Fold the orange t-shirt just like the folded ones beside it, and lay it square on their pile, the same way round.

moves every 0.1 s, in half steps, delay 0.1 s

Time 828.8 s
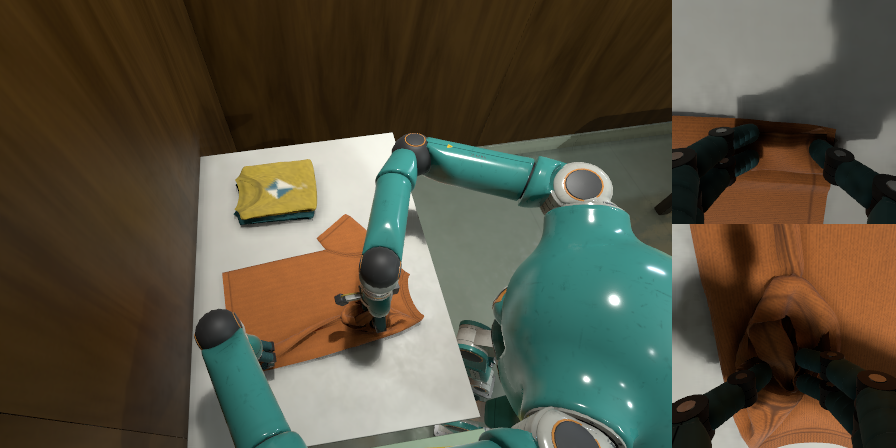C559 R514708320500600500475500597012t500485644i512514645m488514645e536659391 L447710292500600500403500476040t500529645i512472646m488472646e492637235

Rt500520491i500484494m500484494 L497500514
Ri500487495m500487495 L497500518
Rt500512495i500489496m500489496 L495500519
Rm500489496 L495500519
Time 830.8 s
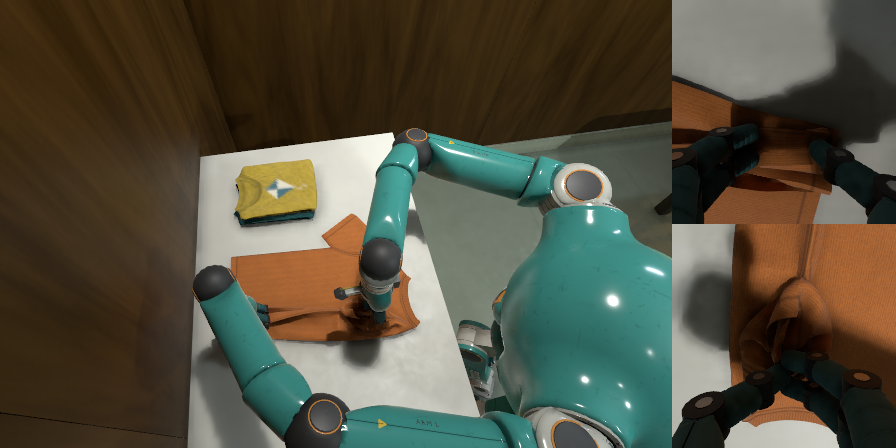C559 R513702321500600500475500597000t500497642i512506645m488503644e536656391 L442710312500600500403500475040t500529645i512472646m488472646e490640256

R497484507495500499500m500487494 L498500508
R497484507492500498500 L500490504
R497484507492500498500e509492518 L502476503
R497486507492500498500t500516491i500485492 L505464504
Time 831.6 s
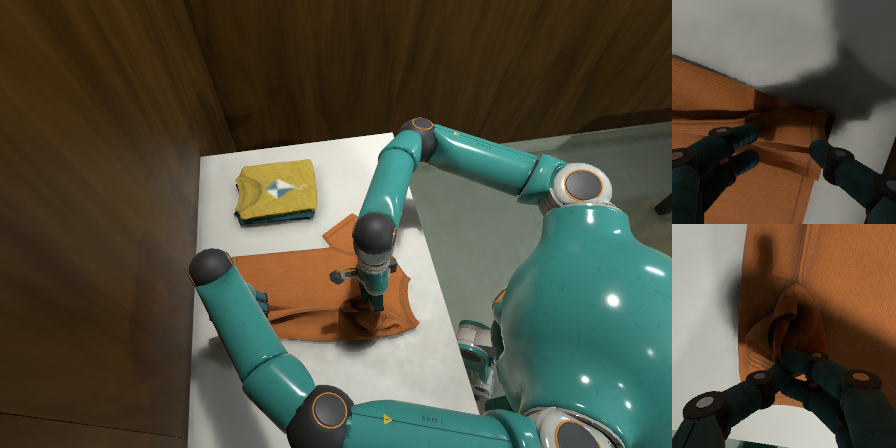C559 R512695324503599489475512596000t500497642i512506645m488503644e538654397 L443699315500600500403500475040t500529645i512472646m488472646e491636258

R497496502 L505472504
Rm500487493 L503484501
R500500500499500498500
hold
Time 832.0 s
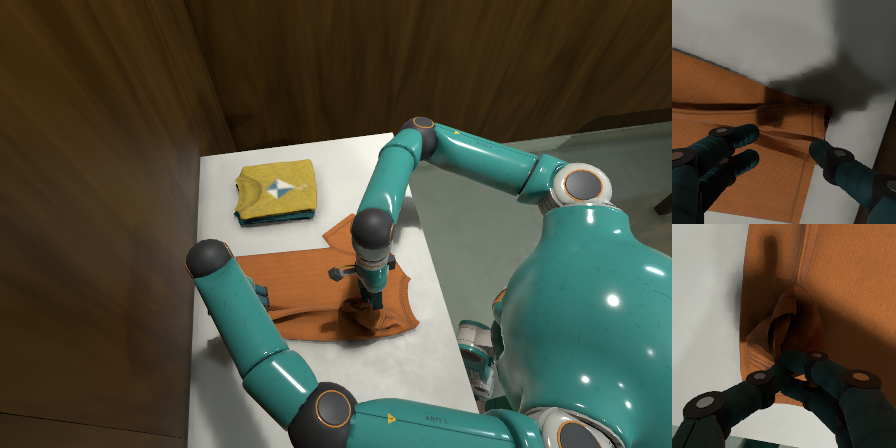C559 R512695324503599487475514596000t500497642i512506645m488503644e539655398 L444693316500600500403500475040t500529645i512472646m488472646e492633259

hold
hold
L500506500
L499512498
L497518495
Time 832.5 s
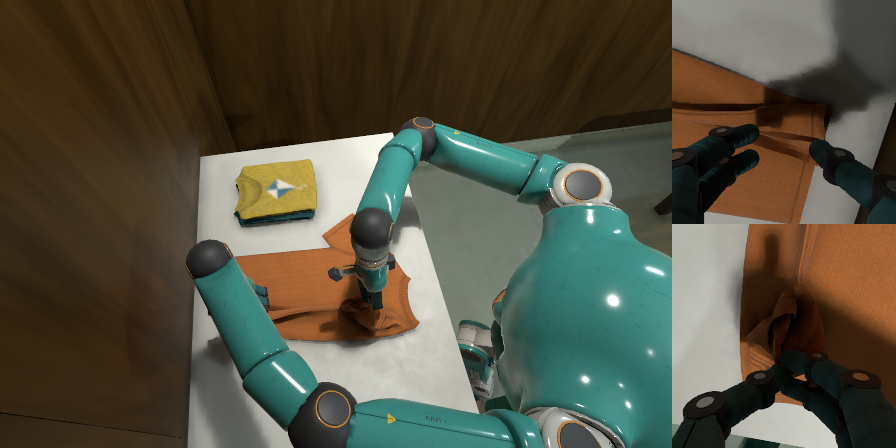C559 R512695324504599486476514596000t500497642i512506645m488503644e539655399 L444695315500600500403500476040t500529645i512472646m488472646e492633258

L496524493
L496532493
L495534491
L493536492
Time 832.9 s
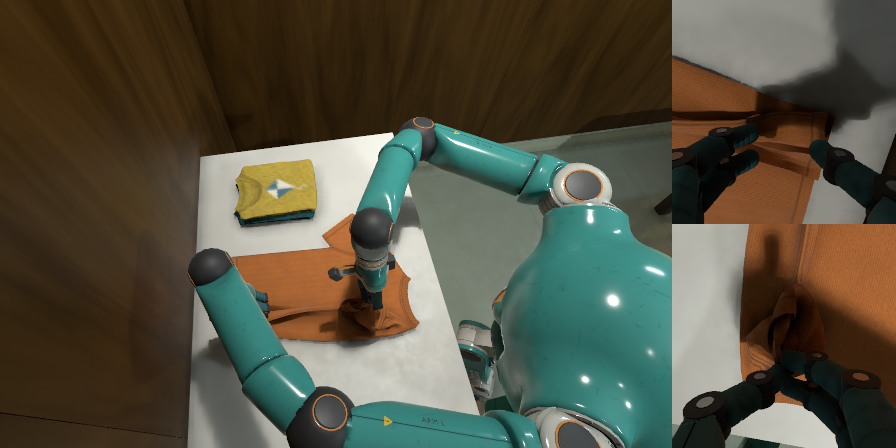C559 R512695324504599486476514596000t500497642i512506645m488503644e539655399 L443700314500600500403500475040t500529645i512472646m488472646e491635258

L493536492
L496532493
L496526493
L497520495
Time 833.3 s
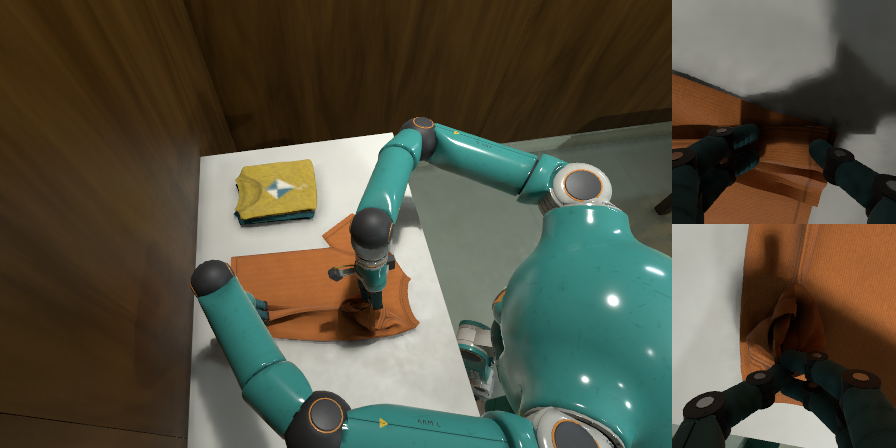C559 R512695324504599486476514596000t500497642i512506645m488503644e539655399 L442707312500600500403500475040t500529645i512472646m488472646e490639257

L498514497
L500508496500498500500
L499502491
L502500487500496500500
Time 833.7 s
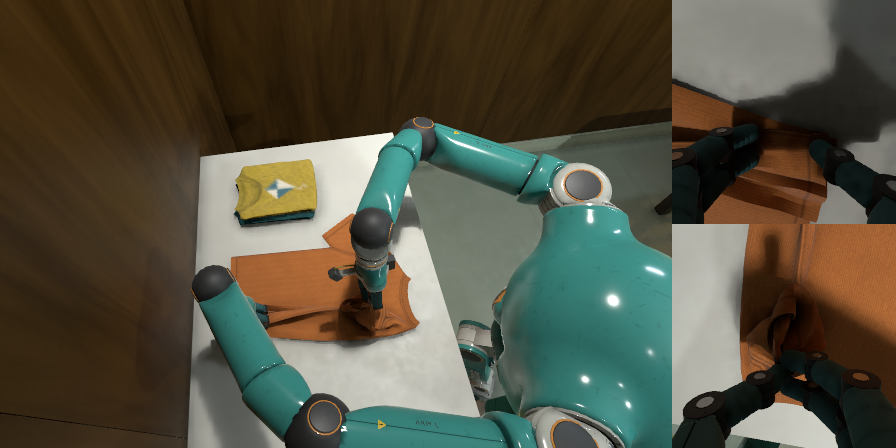C559 R512695324504599486476514596000t500497642i512506645m488503644e539655399 L442710311500600500403500475040t500529645i512472646m488472646e490641256

L504500484500494500500
L504500479500494500500
L503500477500494500500
L502500476500494500500
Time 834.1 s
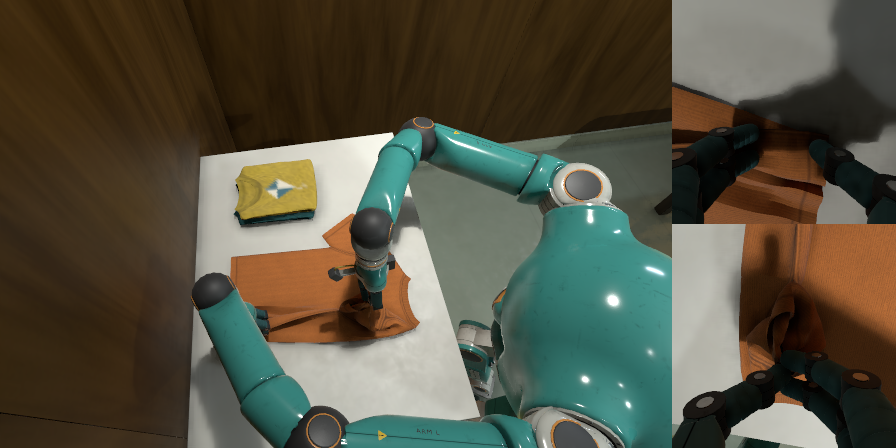C559 R512695324504599486476514596000t500497642i512506645m488503644e539655399 L442710307500600500404500471040t500529645i512472646m488472646e490640252

L503500475500494500500
L503500475500492500500
L504500476500492500500
L504500476500492500500
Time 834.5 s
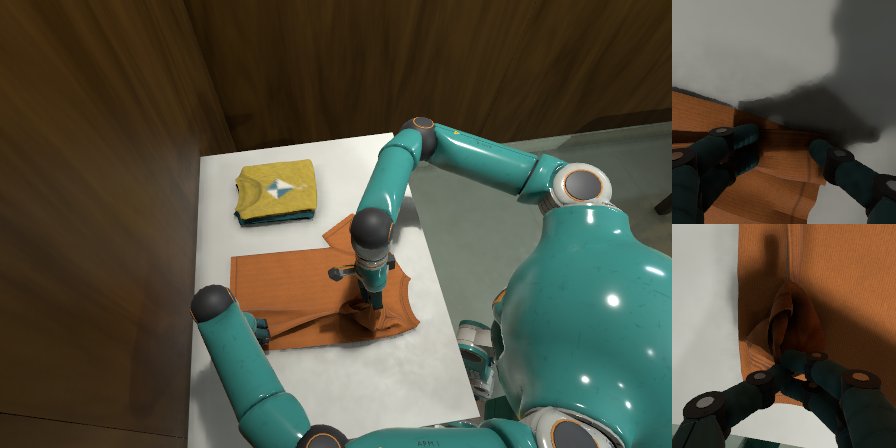C559 R512695324504599486476514596000t500497642i512506645m488503644e539655399 L443710301500600500406500465040t500529645i512472646m488472646e491639245

L502500476500494500500
L502500476500494500500
L504500476499492498500
L504500479499494498500
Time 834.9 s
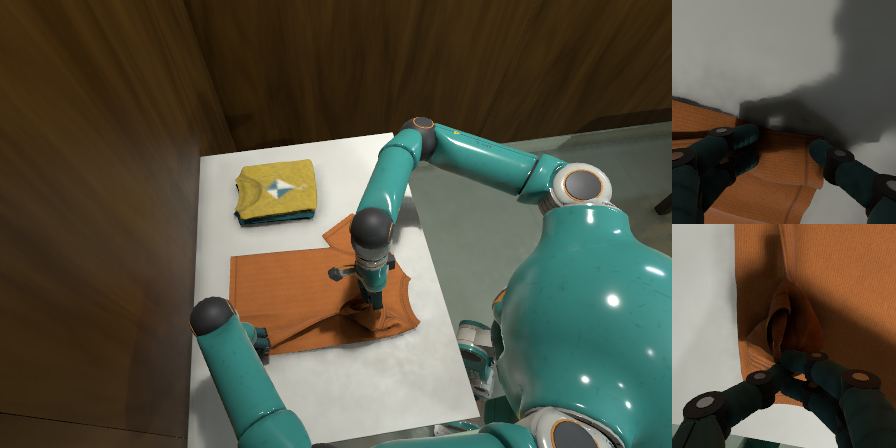C559 R512695324504599486476514596000t500497642i512506645m488503644e539655399 L444710297500600500408500461040t500529645i512472646m488472646e491638241

L503500482500496500500
L501500486500496500500
L501500490
L501502495500498500500
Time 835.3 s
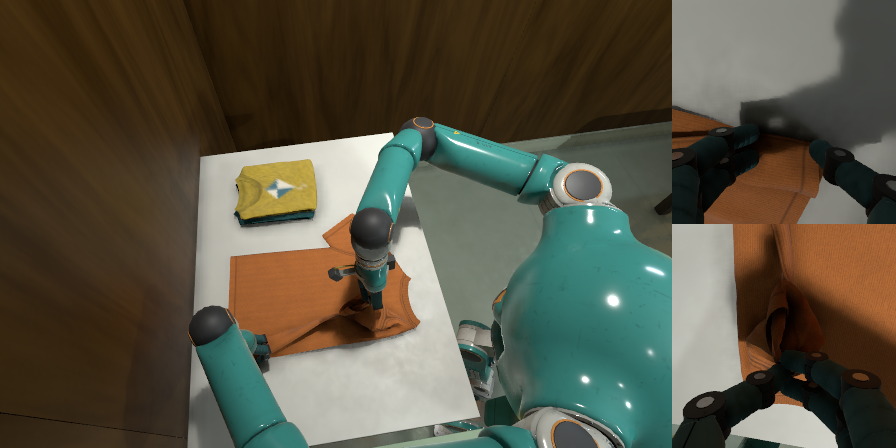C559 R512695324504599486476514596000t500497642i512506645m488503644e539655399 L444710293500600500409500458040t500529645i512472646m488472646e492637238

hold
L500500500
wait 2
L501500502t500495499i500503499m500504499
L502502503t500497500i500503500m500503500
L504502502t500496499e500492504
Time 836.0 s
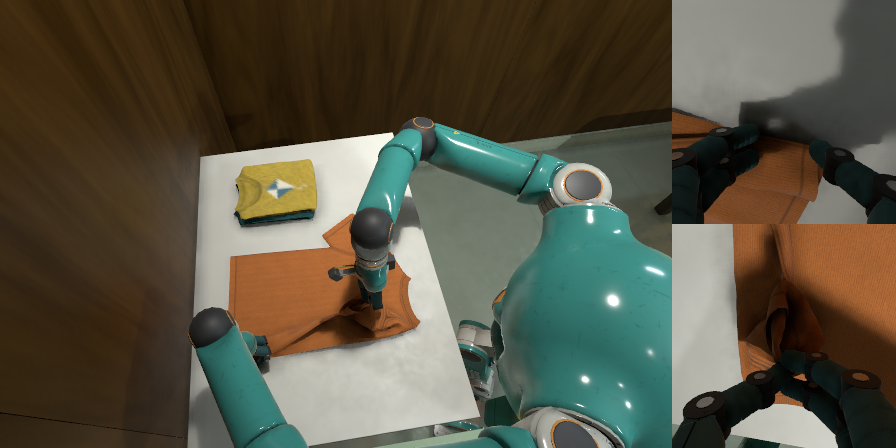C559 R512695324504599486476514596000t500497642i512505645m488503644e539655399 L445710293500600500410500457039t500529645i512472646m488473646e492637237

Lt500490497i500508498m500508498
L501498502t500499500i500501500m500500501
L504500502t500495499i500504499m500505499
L504500502t500501502i500500501m500501501
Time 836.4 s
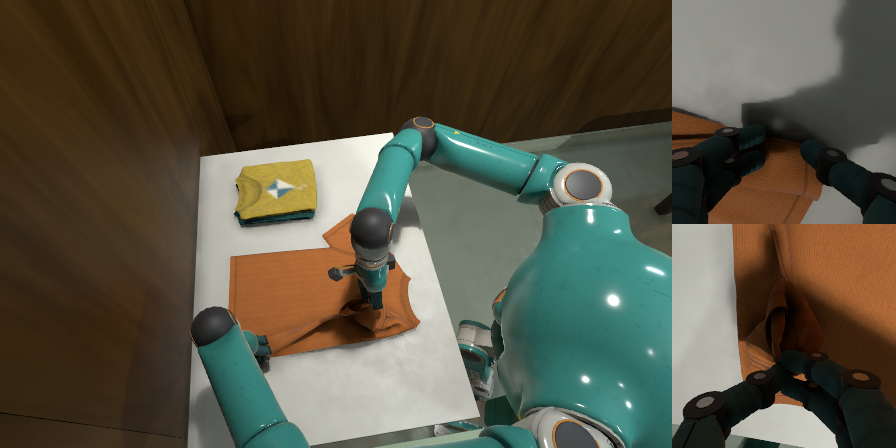C559 R512695324504599486476514596000t500497642i512505645m488503644e539655399 L445710293500600500410500457025t500521643i512478645m488478645e492636238

L503500501t500498500i500501500
L503500501t500491498i500507499m500507498
L502500503t500497501i500503501m500504501
L502500503i500503501m500504501
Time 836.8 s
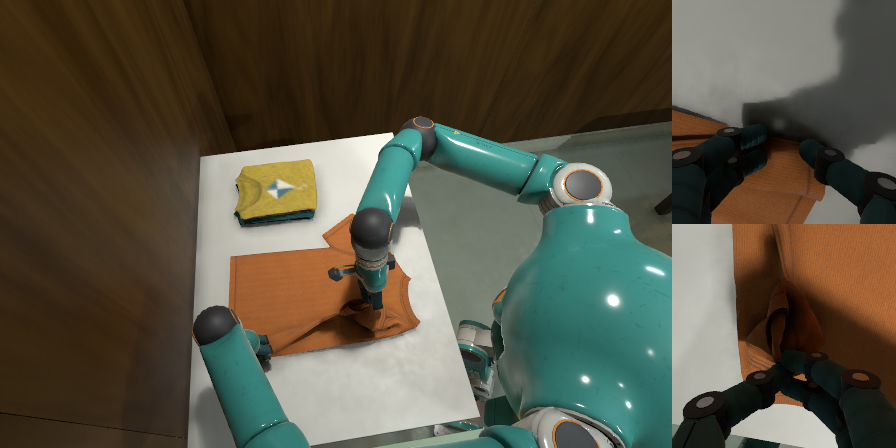C559 R512695324504599486476514596000t500497642i512505645m488503644e539655399 L446710294500600500410500457023t500519644i512479646m488480646e492636237

L504500502t500500502i500502501m500502501
Lt500498501i500504500m500503500
L503500501t500495499i500504499m500504499
L504500502t500497500i500503500m500503500
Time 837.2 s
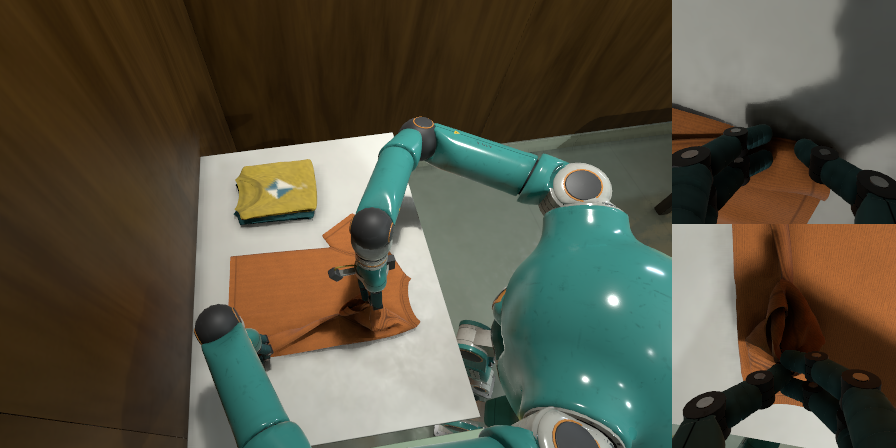C559 R512695324504599486476514596000t500497642i512505645m488503644e539655399 L447710294500600500410500457016t500517645i512483646m488484647e492636237

Lt500495500i500504500m500505500
L503500501
L504500502t500496500i500504500m500505500
Lt500495500i500504500m500505500
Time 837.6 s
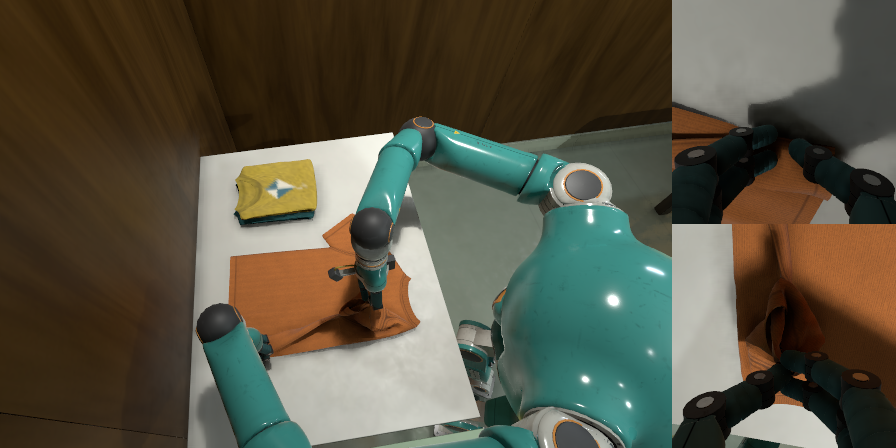C559 R512695324504599486476514596000t500497642i512505645m488503644e539655399 L447710295500600500410500457006t500511645i512488646m488489647e492636237

L501500502t500495500i500504500m500505500
Li500504500m500505500
Lt500495500i500504500m500505500
L499496503497500499500t500495500i500504500m500505500
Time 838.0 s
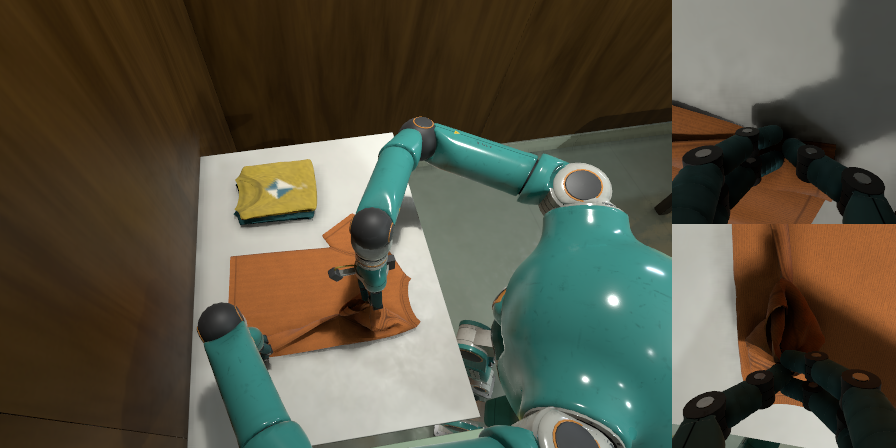C559 R512695324504599486476514596000t500497642i512505645m488503644e539655399 L448710295500600500410500457000t500507645i512491646m488493647e492636237

L499492505493500500500t500495500i500504500m500506500
L499488510490500499500i500505500
L497486511489500497500i500505500
L496484512489500497500t500495498i500503499m500506498
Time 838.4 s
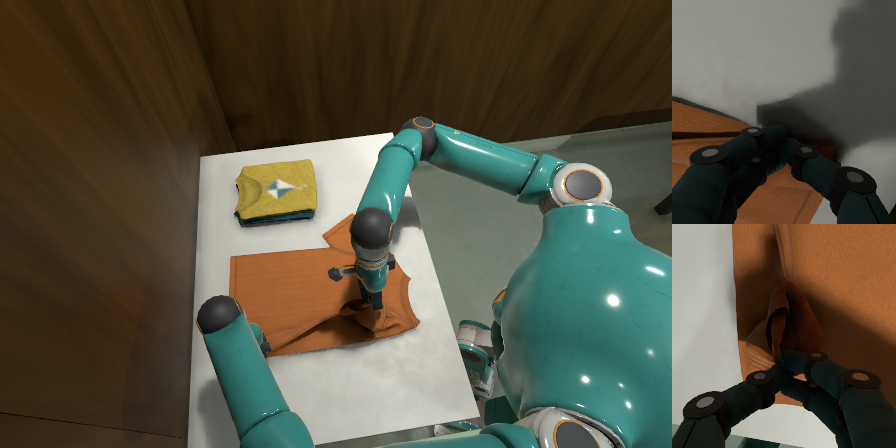C559 R512695324504599486476514596000t500497642i512505645m488503644e539655399 L447708296501600496410499457000t500504647i512494647m488496648e492635241

L496484512489500497500t500485493i500510495m500513494
L497486511492500498500t500477487i500516491m500519490
L500490507493500497500t500474483i500519489m500522487
Lt500503500i500499500m500498499
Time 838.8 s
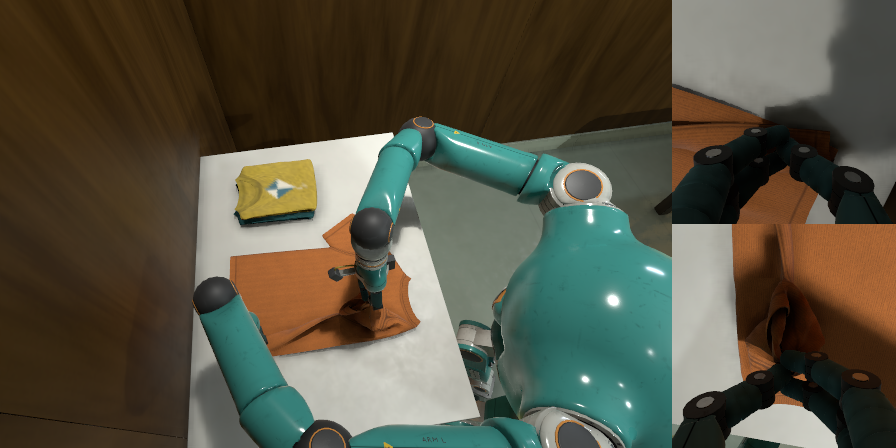C559 R512695324504599486476514596000t500497642i512505645m488503644e539655399 L447705298503599488410498457000t500502646i512496647m488498648e491635248

L499498503498500501500
hold
Lt500502500
Li500501500
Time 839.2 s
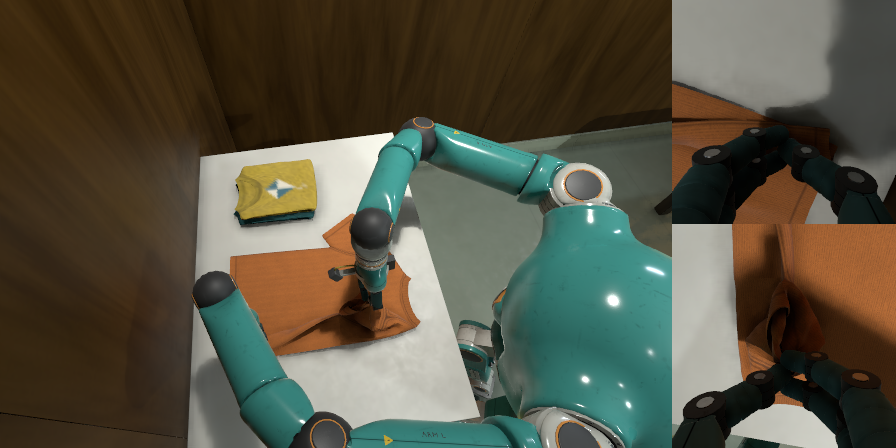C559 R512695324504599486476514596000t500497642i512505645m488503644e539655399 L447704299503599486410497457000t500504646i512496647m488496647e491634250

Lt500501500m500501500
hold
hold
hold
Lm500500499
hold
hold
Lt500499500
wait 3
Lt500501500
hold
hold
Lt500500499
Lm500501500
Lt500499500
Li500502499m500502499
Lm500501499
Li500501500
hold
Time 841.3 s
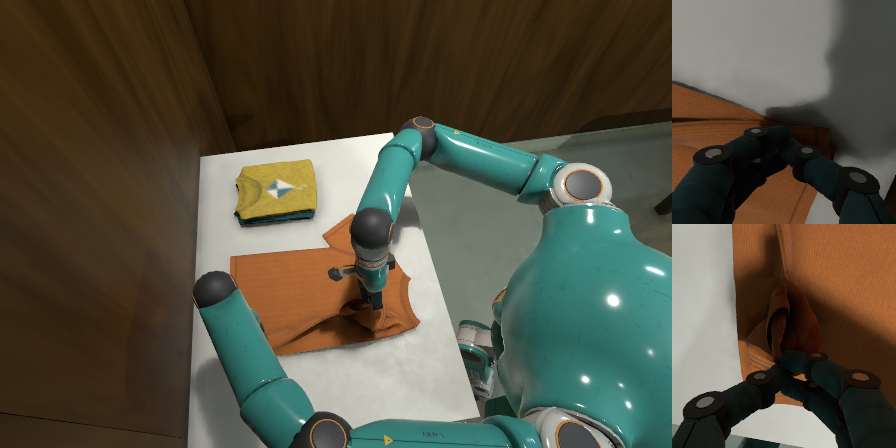C559 R512695324504599486476514596000t500497642i512505645m488503644e539655399 L447704299503599486410497457000t500504645i512496647m488496646e491634250

Lt500500499m500499500
Lm500499500
Lm500501500
Lt500499500i500501499
Li500502499
Li500501499
hold
Lt500500499
hold
hold
Lt500498499m500501499
Li500502499m500502499
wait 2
R499502503 L501498497502496499500t500501500i500499500m500498500
R500502504497500499500 L500496496504490500500t500503500i500497500m500497500
R500504504496500500500 L498492492507484500500t500513501i500487501m500487501
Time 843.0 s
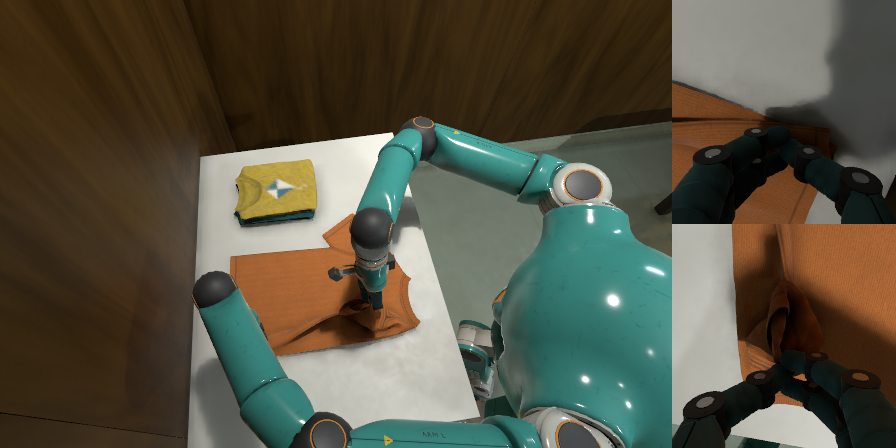C559 R512695324504599486476514596000t500497642i512505645m488503644e539655399 L447704298504599487411498455000t500505644i512497646m488496646e491634249

R500504507495500499500 L497490490510478501500t500505501i500495501m500495501
R499506510495502499500 L498488489511472503500t500511501i500489501m500489501
R499508510492502498500 L498488489510472501500t500503500i500496500m500497500
R499510510490502499500 L498488489512472500500t500511500i500489500m500489500
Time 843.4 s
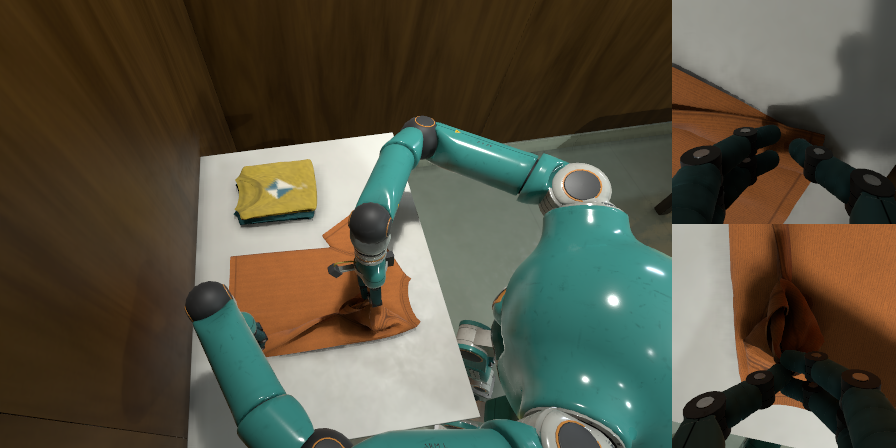C559 R512696326504598482476518595000t500497642i512505645m488503644e541657401 L446702297504600494418500442007t500513645i512489647m488489647e492633244

R498512513489502497500 L498490489513472502500t500502500i500497500m500497500
R499512514489502497500 L498494492513472502500t500509500i500490500m500490500
R499510514489504497500 L498494492512472500500t500502500i500497500m500497500
R499510514489502497500 L498496492512472500500t500509500i500491500m500491500
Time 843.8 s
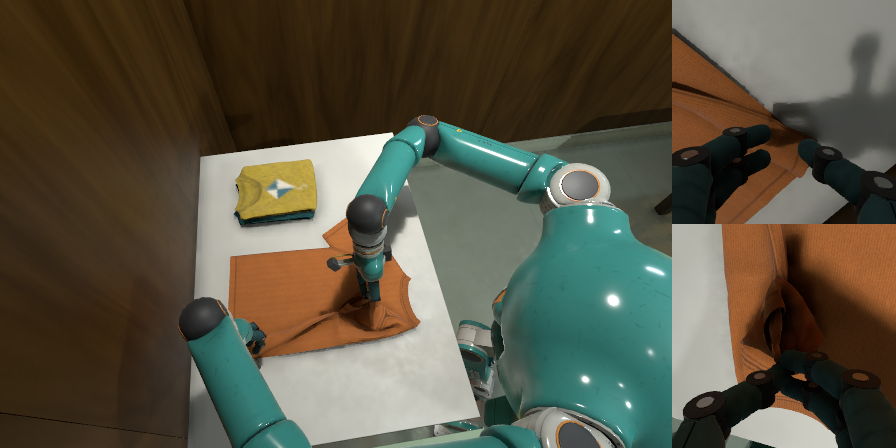C559 R512698328506597474478526594000t500497642i512505645m488503644e544661406 L446700295503600504433505426022t500520646i512481647m488481647e493632237

R498510513489502497500 L498498492511472503500t500502500i500498500m500498500
R498510513490502499500 L497500495511472503500t500508500i500492500m500492500
R499512514490502499500 L496500493512472500500t500502500i500498500m500497500
R499512514489502497500 L496502493512472500500t500507500i500493500m500493500
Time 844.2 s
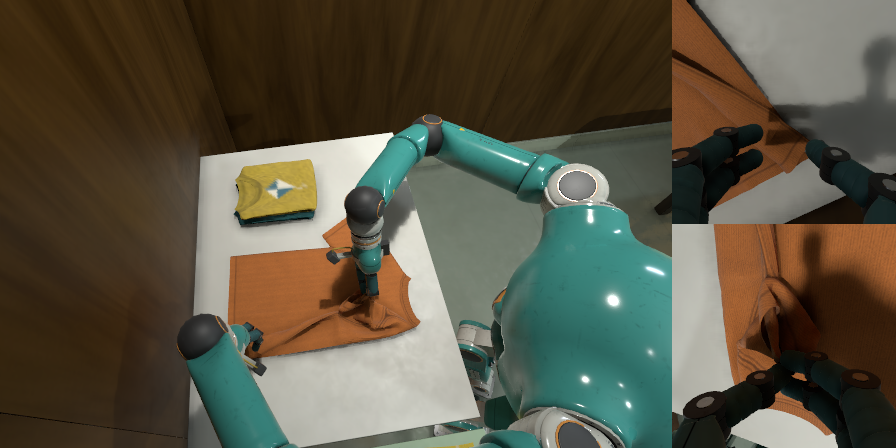C559 R512700331507594467480534592000t500497642i512505645m488503644e548664411 L445699294500599513450512414034t500527646i512475647m488475647e494632231

R498512513489502497500 L499504494513472502500t500502500i500498500m500498500
R497512514489504497500 L499504494513472502500t500506500i500494500m500494500
R499510514489502497500 L499504494512472500500
R499510514489502497500 L497506495512472500500
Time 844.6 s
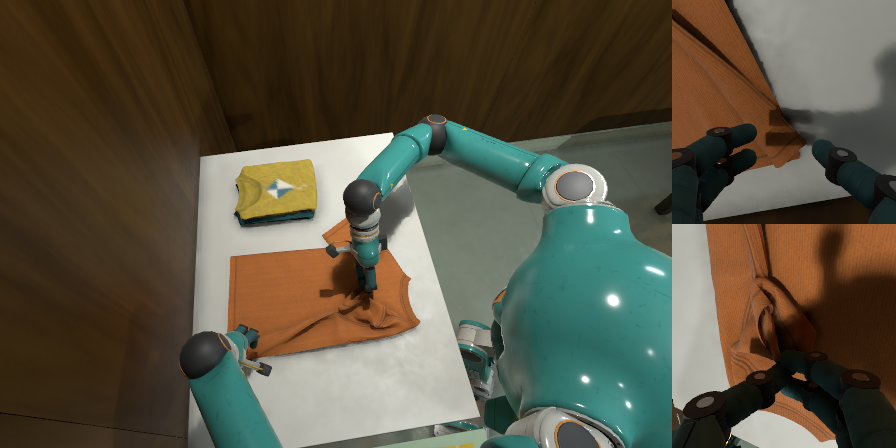C559 R511703334508590458483543589000t500497642i512505645m488503644e553669415 L444700292495597523471521406047t500533646i512469647m488469647e497633223

R498512513487502498500 L497506495513472502500e508496479
R500512512490502499500 L498506497513470502500
R500510512492502498500 L498506497513472502500i500499500
R499506510492502498500 L498510497510474501500
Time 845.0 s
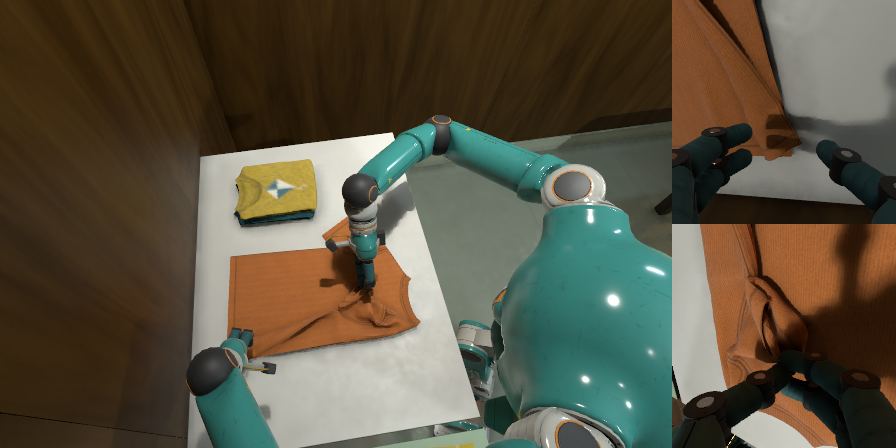C559 R511705336509587451484550585000t500497642i512505645m488503644e556672418 L444701292489595530490529405051t500535646i512467647m488466647e498632220

R498506508495502499500 L498510497510474501500
R499506505495502499500 L499508498510478501500
R500504504 L499508498505486501500
R501502502 L500504500503494501500
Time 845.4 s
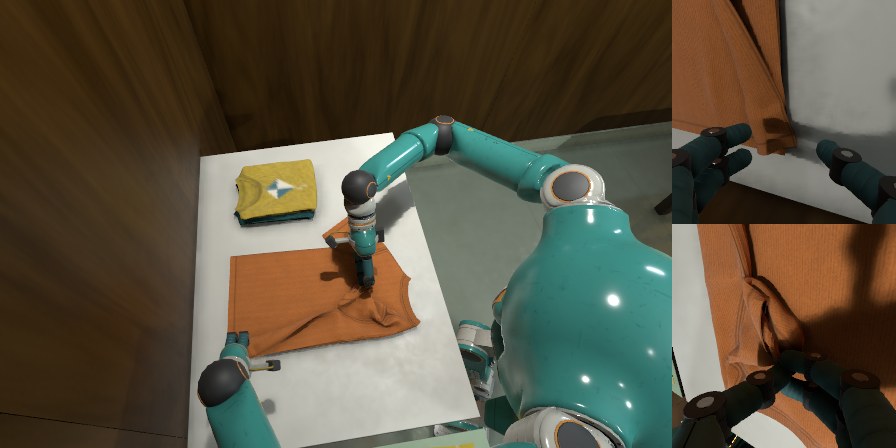C559 R511707338509584446486554583000t500497642i512505645m488503644e559674420 L443703291482592535508536407052t500535646i512466647m488466647e500632215

hold
hold
hold
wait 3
R498500501 L497500507
